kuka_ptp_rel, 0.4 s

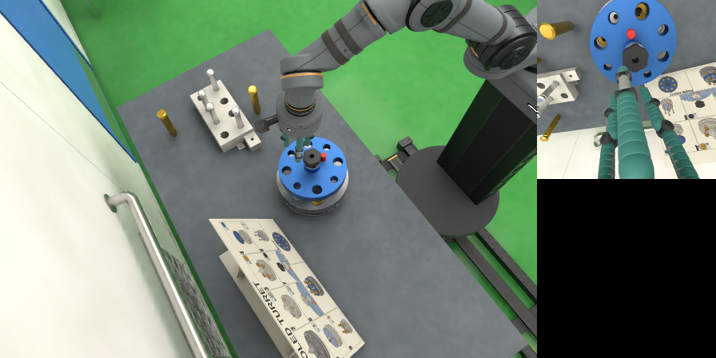R joints 9 4 43 80 -22 63 121, 651 -140 246, 4 -7 -100, -53 85 -8, 45. Torso joints 872. Base. Camera 879 301 1122, -13 -42 -90, -86 50 -11

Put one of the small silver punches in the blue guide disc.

PTP_REL {A1 2.08, A2 -1.83, A3 4.84, A4 -9.65, A5 -2.20, A6 0.22, A7 -11.96}
